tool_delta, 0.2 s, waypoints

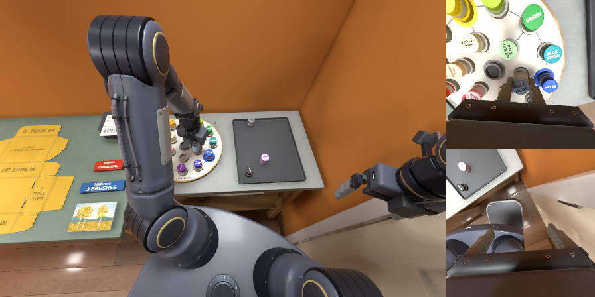R 321 416 114, 0 100 0, 93 0 -38, 110. L -116 662 423, 0 100 0, 92 0 -38, 31. Base. Head 22 58. Camera 729, 0 85 53, 100 0 0

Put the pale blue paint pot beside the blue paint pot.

R500500500500500500500 L500501501500500500469 B500500500 E500500
